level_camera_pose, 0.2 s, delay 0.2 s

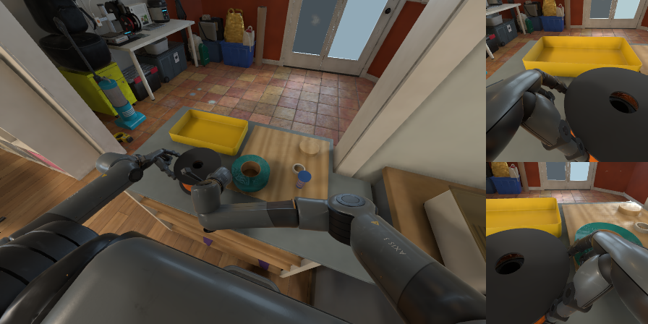R -116 554 360, -41 83 37, 70 3 72, 60, tips 17 -6 124, 28 97 126, 6 44 75, -13 40 67. L -288 550 418, 54 84 5, 12 -2 -99, 64, tips 16 9 123, 28 -100 125, 6 -44 75, -13 -40 66. Base. Camera 1438, 0 78 63, 100 0 0
R471638340459583537570503572060t500500500i500500500m500500500r500500500 L428638355554584505512498401064t500500500i500500500m500500500r500500500 B500500500

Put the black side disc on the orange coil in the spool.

R469641340459583536569503572043t502504501i500495500r500500501 L428640354555584504511498401061i499506502
